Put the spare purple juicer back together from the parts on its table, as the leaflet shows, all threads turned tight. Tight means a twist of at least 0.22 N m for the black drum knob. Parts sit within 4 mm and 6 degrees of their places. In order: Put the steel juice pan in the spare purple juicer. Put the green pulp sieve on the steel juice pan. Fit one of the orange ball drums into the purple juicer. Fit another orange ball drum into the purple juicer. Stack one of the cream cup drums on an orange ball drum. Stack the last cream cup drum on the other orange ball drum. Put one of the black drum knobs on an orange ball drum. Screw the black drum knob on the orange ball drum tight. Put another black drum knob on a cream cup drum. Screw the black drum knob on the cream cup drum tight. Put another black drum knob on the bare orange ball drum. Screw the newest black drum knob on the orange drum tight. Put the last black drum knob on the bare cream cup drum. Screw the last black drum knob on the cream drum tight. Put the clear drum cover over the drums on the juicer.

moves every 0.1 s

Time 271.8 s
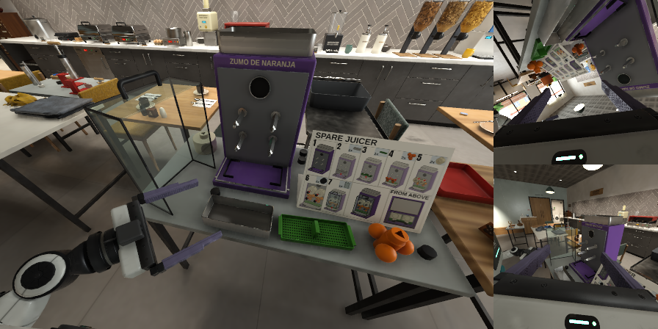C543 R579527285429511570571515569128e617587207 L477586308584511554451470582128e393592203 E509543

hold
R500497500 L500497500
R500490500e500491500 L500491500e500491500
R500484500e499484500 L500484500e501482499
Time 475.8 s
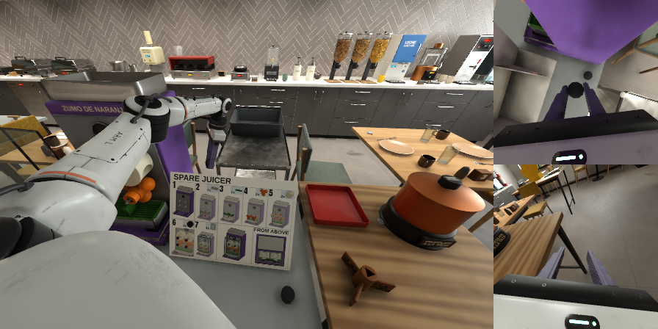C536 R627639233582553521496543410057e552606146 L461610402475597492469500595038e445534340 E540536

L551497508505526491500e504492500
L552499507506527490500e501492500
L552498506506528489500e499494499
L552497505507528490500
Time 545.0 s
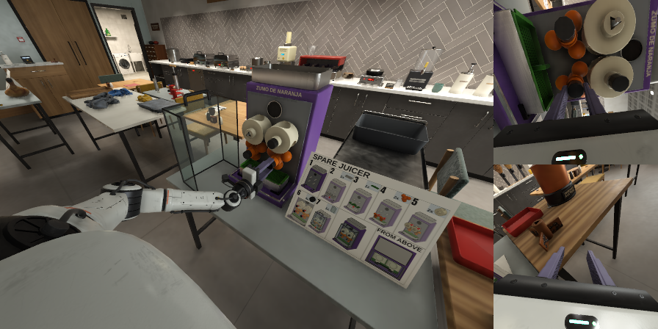C536 R627639233582553521496543410057e552606146 L526609403561500579503400497039e421580323 E540536

hold
hold
L500500500502500502500
L500500500504500505500
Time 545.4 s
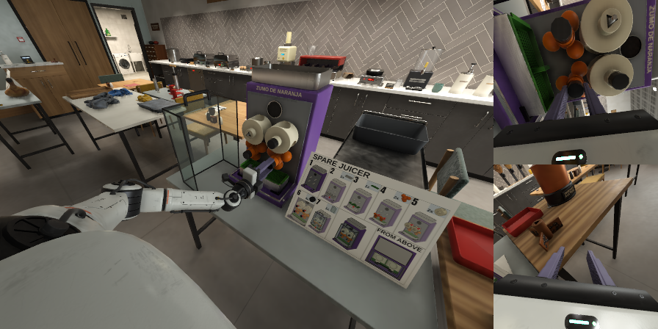C536 R627639233582553521496543410057e552606146 L527609403561500579506400495039e421580323 E540536

L500500500504500506500
L500500500504500506500
L500500500505500506500
L500500500505500506500
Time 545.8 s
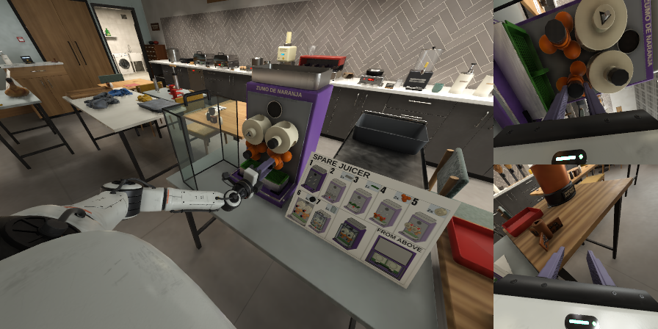C536 R627639233582553521496543410057e552606146 L527609403561500579513401489039e422580323 E540536

L500500500500500500500
hold
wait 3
L500500500499500499517
hold
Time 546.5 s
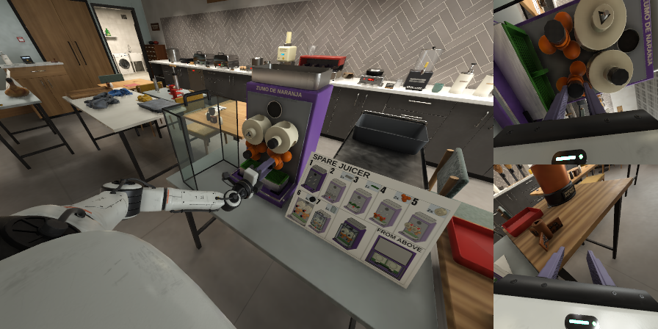C536 R627639233582553521496543410057e552606146 L526609403561500579514401489039e422580323 E540536

hold
hold
L500500500499500499500
hold
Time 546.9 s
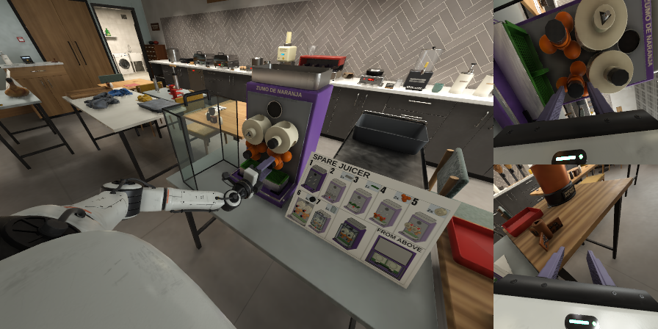C536 R627639233582553521496543410057e552606146 L526609403561500579513401490056e422580323 E540536

hold
hold
L491500488
L481499475
L474495469497498498500
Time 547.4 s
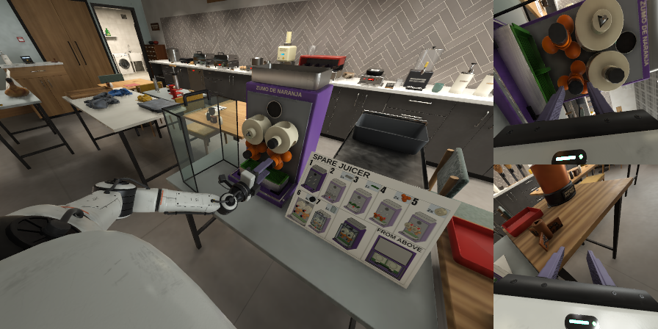C536 R627639233582553521496543410057e552606146 L522609397561500579513401491056e417578322 E540536

L473489469492496495500
L477479476485493490500
L481471484479490487500
L484468487476489486500
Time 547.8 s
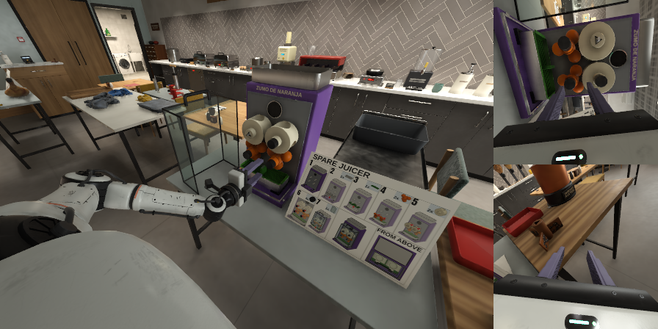C536 R627639233582553521496543410057e552606146 L512601387553510584499401513056e406568320 E540536

L485467488475489485500
L486467489475488485500
L487468489475488485500
L487469488475489485500
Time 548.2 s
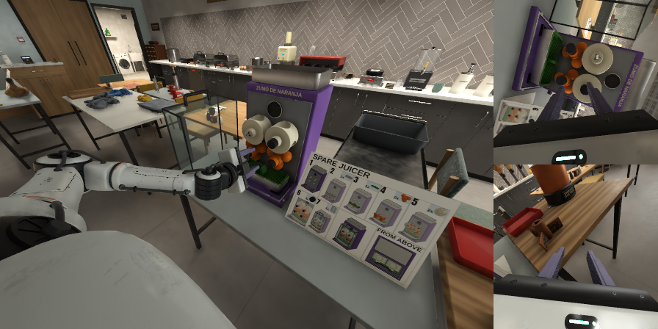C536 R627639233582553521496543410057e552606146 L506586382543532584473415546056e402557321 E540536

L487469487475489486500
L487469486475488486500
L487469486475488485500
L488469486475489485500
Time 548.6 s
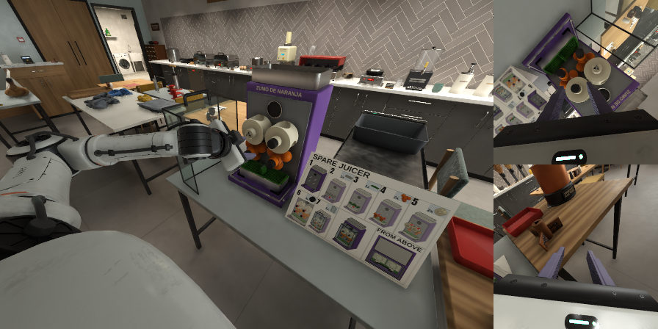C536 R627639233582553521496543410057e552606146 L500572376539553575447446565056e399547321 E540536

L488469485475489486500
L490471486477490487500
L492475488480491489500
L494481490485493492500
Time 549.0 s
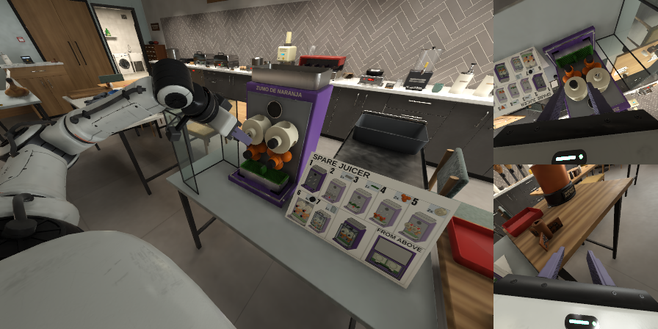C536 R627639233582553521496543410057e552606146 L495559370541569560429482568056e400544322 E540536

L496487493489496494500
L498493496494498497500
hold
hold
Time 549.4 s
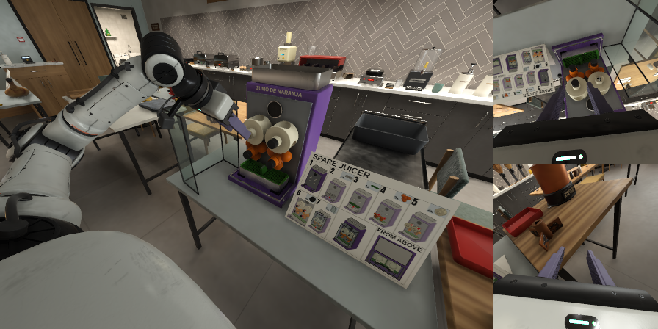C536 R627639233582553521496543410057e552606146 L494555368542572555426493566056e401544323 E540536

hold
hold
hold
B502500497
B508500487
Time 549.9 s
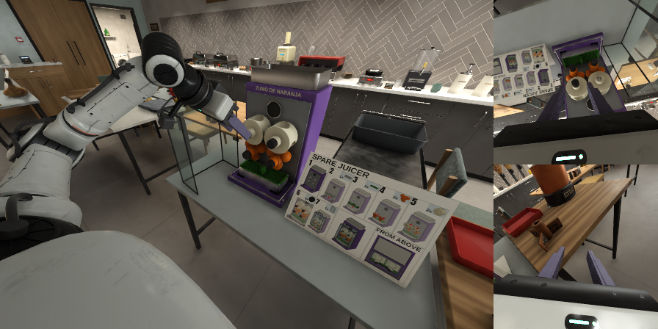C536 R627639233582553521496543410057e552606146 L494555368542572555426493566056e401544323 E540536

B517500473
R501501500 B526499460
L503502502 B533498448
R501501499 B539498439
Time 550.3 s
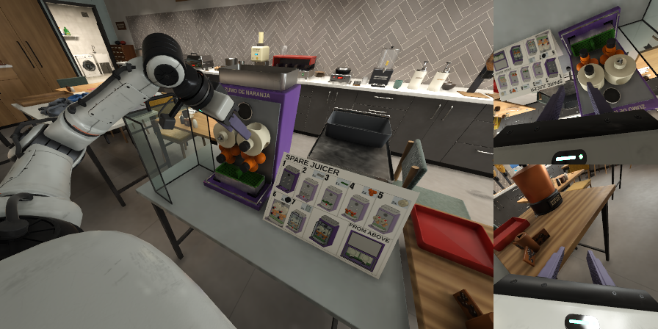C536 R627639233582553521496543410057e552606146 L495555368542572555426493566056e398544320 E540536

L502500500 B543498432
B545497429
B545497428
B544497429
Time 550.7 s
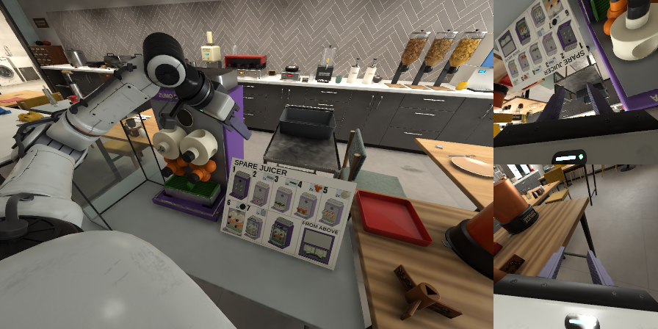C536 R627639232582553522496543410057e552605145 L495555368542572555426493566056e397545319 E540536

B542497434
B537497441
B530498451
B523499463
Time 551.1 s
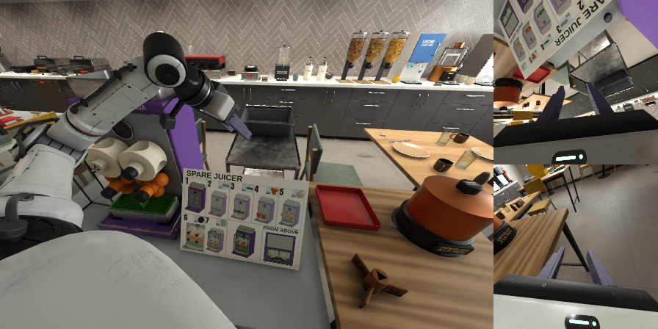C536 R627639232582553522496543410057e552605145 L495555368542573555426493566056e399545321 E540536

R499499500 L498499499 B515500476
L498499499 B506500490
R499499501 L497499499500500499500
hold
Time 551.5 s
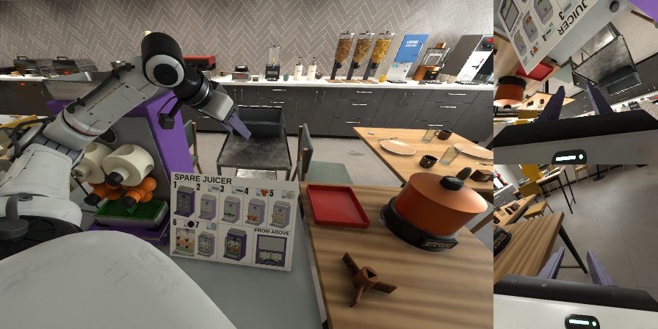C536 R627639233582553521496543410057e552606146 L494555368542572555425493566056e401544323 E540536

hold
hold
hold
hold
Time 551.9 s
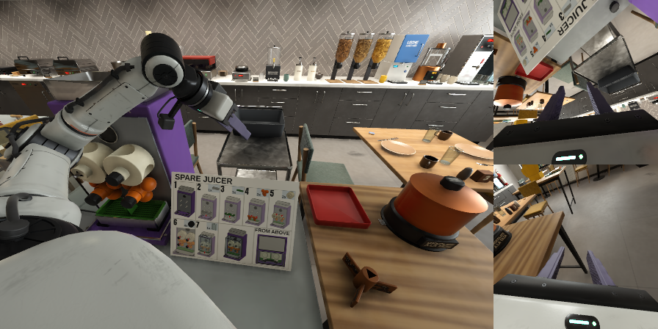C536 R627639233582553521496543410057e552606146 L494555368542572555425493566056e401544323 E540536

L490505505495495503496
L478510510489489506500
L471514511485485510500
L468515509483484513500e525504517
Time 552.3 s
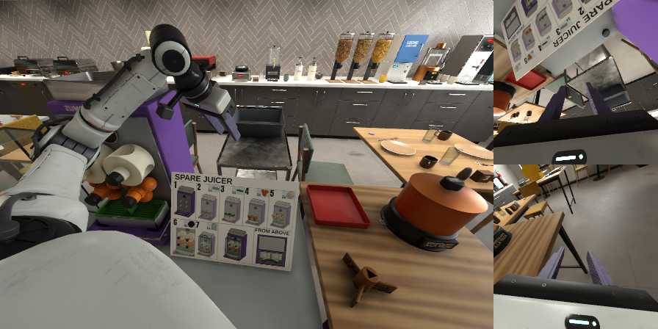C536 R627639233582553521496543410057e552606146 L485560371525585547416495554052e406546327 E540536

L474513505485486513500e521498514
L480510501488489511500e518492511
Re500500500 L484508499490490511500e511485507
Re501499500 L486506499490491510500e505475504
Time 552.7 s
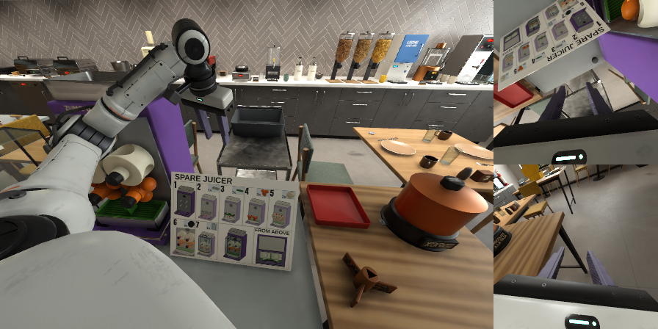C536 R627639233582553521496543410057e552606146 L476564372503595532409489540052e413543331 E540536

Re501499499 L487505499490491509500e503470501
L487505498491491509500e504470500
L488504498491491509500e508471501
L488505498491488511500e513470502
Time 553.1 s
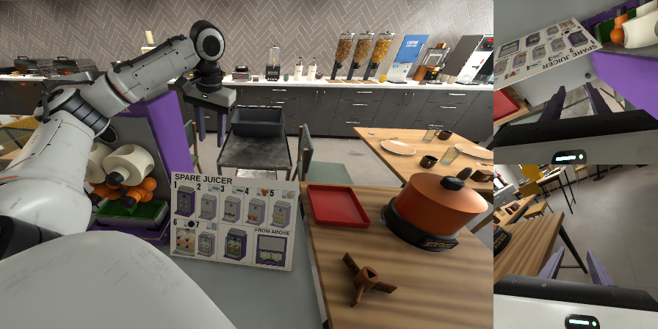C536 R627639233582553521496543410057e552606146 L470566371486598517406481529052e416530332 E540536

L487507499490485512500e517469502
L487509502491481513500e522470502
L488513507494477512500e526476504
L490520512498474510500e526488506
